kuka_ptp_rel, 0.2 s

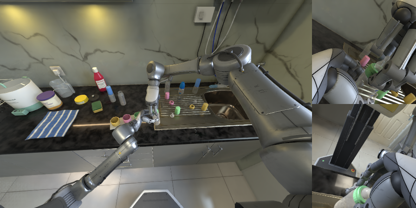R joints 95 29 -106 67 -37 86 60, 549 -10 1008, -2 -8 -100, -96 29 -1, 34, tips 14 25 134, 28 73 135, 6 76 135, -11 47 60. L joints 8 22 -42 120 2 -36 100, 550 -15 956, 19 -93 -31, -98 -20 0, 31, tips 15 -26 133, 25 -72 135, 7 -75 136, -11 -75 131. Torso joints 769. Camera 137 -2 1470, 71 -2 -70, -3 -100 0

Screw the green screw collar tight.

R: PTP_REL {A1 -0.02, A2 0.27, A3 0.01, A4 0.32, A5 0.10, A6 -0.54, A7 0.79}
R: GRIP(39.2)
R: SET_thumb({thumb_x -0.9, thumb_y -5.5, thumb_z -0.9})
R: SET_index({index_x -0.6, index_y 4.9, index_z 0.1})
R: SET_middle({middle_x 0.5, middle_y 5.4, middle_z -0.7})
R: SET_ring({ring_x 0.0, ring_y 0.3, ring_z 1.4})
L: GRIP(15.9)
L: SET_thumb({thumb_x -2.5, thumb_y 9.6, thumb_z 6.0})
L: SET_index({index_x 0.5, index_y -6.0, index_z 2.9})
L: SET_middle({middle_x -0.3, middle_y -3.5, middle_z 0.8})
L: SET_ring({ring_x -0.1, ring_y -1.7, ring_z 0.8})
